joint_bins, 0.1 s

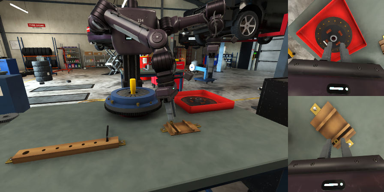R joints 90 -7 -126 51 -47 19 -72, 607 60 900, 14 17 -97, 77 -64 0, 23. L joints 122 70 -123 112 -83 9 0, 423 350 1046, 0 0 -100, 77 -63 0, 20. Torso joints 806. Base. Camera 1068 -153 1135, -93 21 -29, 22 98 -1

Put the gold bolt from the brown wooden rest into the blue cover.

127 127 127 126 129 128 128 56 128 128 128 128 128 128 128 46 128 128 128 128
